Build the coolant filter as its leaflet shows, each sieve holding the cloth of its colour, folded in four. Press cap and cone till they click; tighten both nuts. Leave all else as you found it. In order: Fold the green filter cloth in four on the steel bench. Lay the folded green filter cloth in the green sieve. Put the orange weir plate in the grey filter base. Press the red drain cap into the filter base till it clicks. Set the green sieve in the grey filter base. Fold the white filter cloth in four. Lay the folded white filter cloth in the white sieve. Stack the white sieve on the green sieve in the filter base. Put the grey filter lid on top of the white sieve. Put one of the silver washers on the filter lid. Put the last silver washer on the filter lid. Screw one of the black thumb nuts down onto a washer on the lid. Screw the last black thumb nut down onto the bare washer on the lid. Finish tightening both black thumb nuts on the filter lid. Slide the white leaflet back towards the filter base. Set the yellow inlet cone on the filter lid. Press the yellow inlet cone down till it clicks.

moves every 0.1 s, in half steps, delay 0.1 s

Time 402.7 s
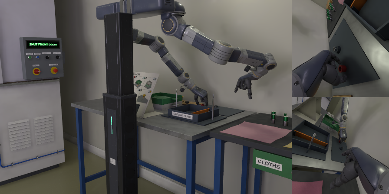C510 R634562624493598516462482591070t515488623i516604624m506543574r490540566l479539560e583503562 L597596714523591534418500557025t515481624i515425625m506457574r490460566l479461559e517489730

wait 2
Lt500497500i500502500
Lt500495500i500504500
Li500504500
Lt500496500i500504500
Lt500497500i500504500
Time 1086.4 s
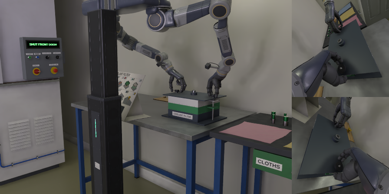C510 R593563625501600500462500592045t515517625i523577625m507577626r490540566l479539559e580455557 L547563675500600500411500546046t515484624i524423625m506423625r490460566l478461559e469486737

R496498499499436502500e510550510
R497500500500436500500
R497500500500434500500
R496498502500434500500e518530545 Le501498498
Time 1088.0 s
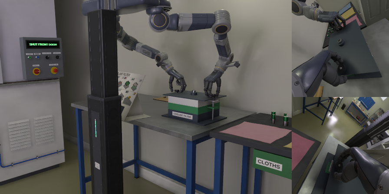C510 R593563625500600500416500445045t515517625i523577625m507577626r490540566l479539559e589467587 L547563675500600500411500546046t515484624i524423625m506423625r490460566l478461559e469487737

Rt500504500i500497500m500496500
Rt500506500i500495500m500494500
hold
Rt500505500i500495500m500494500
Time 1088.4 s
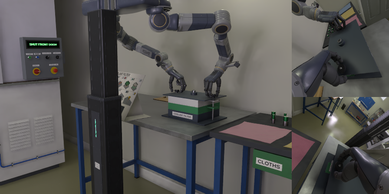C510 R593563625500600500416500445037t515521625i523574625m507573626r490540566l479539559e589467588 L547563675500600500411500546046t515484624i524422625m506423625r490460566l478461559e469487737

Rt500505500i500495500m500494500
Rt500505500i500495500m500494500
Rt500505500i500495500m500494500
Rt499500500i500495500m500499500
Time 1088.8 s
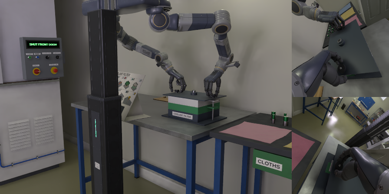C510 R593563625500600500416500446027t516525625i523568626m507566626r490540566l479539559e589467588 L547563675500600500411500546046t515484624i524422625m506423625r490460566l478461559e469487737

Rt500506499i500498500m500497499
Rt501517495i499494498m499492496r500500498l500501498
Rt502527490i499489496m499487494r500500497l501500497
Rt503530489i498487496m499486494
Ri498486496m500485494r500500497l501501497
Rr500500497l501500498
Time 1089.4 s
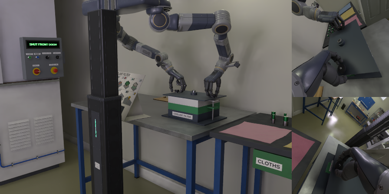C510 R593563625500600500416500446023t516528624i524566625m506565625r490540564l479539557e589467588 L547563675500600500411500546046t515484624i524423625m506423625r490460566l478461559e469487737

Rt501522493i499490497m500488496l500500498
Rt501520493i499491497m499490496r500500497l500500498
Rl500500498
R497498500500502500500t501521494r500501497l500501498
R497498500500514500500
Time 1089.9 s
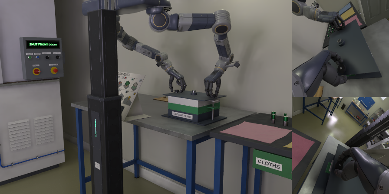C510 R593563625500600500416500446023t516527624i524566625m506565625r490540560l479540554e589467588 L547563675500600500411500546046t515484624i524422625m506423625r490460566l478461559e469487737

R496498499500526500500
R496498499500522500500r499501498l500501499
hold
hold
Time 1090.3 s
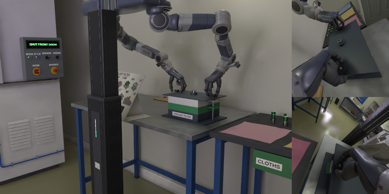C510 R593563625500600500410500457023t515527624i524566625m506565625r490541558l479541552e589468585 L547563675500600500411500546046t515484624i524422625m506423625r490460566l478461559e469487737

hold
Rr500501499l500501499
R497498500500510500500
R497498500500532500500
R496498499501550498500
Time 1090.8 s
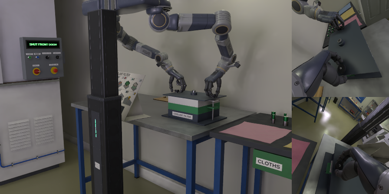C510 R593563625500600500408500460023t515527624i524566625m506565625r490542556l478542551e589468585 L547563675500600500411500546046t515484624i524423625m506423625r490460566l478461559e469487737

R496498499501554498500
R497498500500554500500
R497498500500556500500
R496498502500556500500
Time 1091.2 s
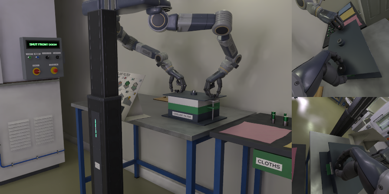C510 R593563625500600500400500499023t515527625i524566625m506565625r490543556l478542551e587469576 L547563675500600500411500546046t515484624i524423625m506423625r490460566l478461559e469487737

R496498502500554500500
R497498500502554501500
R496498502503554500500
R496498502501554498500
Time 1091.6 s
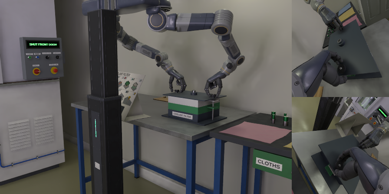C510 R593563625500600500408500540023t515527625i524566625m506565625r490543556l478542551e584470566 L547563674500600500411500546046t515484624i524423625m506423625r490460566l478461559e469487737

R496498502500554500500t502523493i498491498m500489496
R496498502500554500500t502522493
R496498502500554500500m500490496
R496498502500544500500t503524492i499490497m499489496
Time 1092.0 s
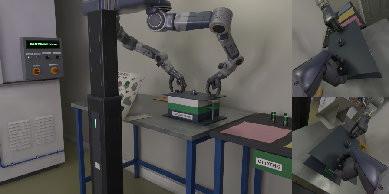C510 R593563625500600500436500577023t515527625i523565625m506565625r490543556l478542551e579468553 L547563674500600500411500546046t515484624i524423625m506423625r490460566l478461559e469487737

R496498502501522498500t503527490i499489496m499487495
Rt504530489i498487496m499486494
Ri498488496
hold
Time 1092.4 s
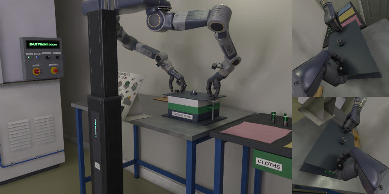C510 R593563625500600500449500586023t515527624i524565625m506565625r490543556l478542551e577467551 L547563674500600500411500546046t515484624i524422625m506423625r490460566l478461559e469487737

R496498502500510500500
R496498502500530500500
R496498502500546500500
R496498502500554500500
